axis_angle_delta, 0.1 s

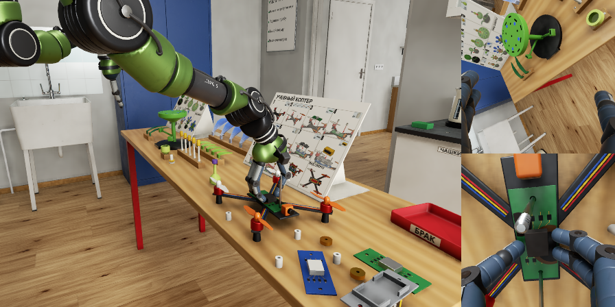R 576 -171 832, 1 0 -100, -97 22 0, 30, tips 0 -24 145, 12 24 147, -12 23 146. L 482 494 1065, 59 41 -70, -58 -39 -72, 126, tips 0 75 145, 12 -74 147, -12 -74 147. Base. Camera 47 -690 1148, 59 76 -27, 79 -62 -1

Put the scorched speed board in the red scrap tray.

right position: 0.0 0.0 0.0; gripper: 2.9; thumb: 0.0 0.2 0.0; index: 0.0 -0.2 0.0; middle: 0.0 -0.1 0.0
left position: 0.0 0.0 0.0
base: 0.0 0.0 0.0
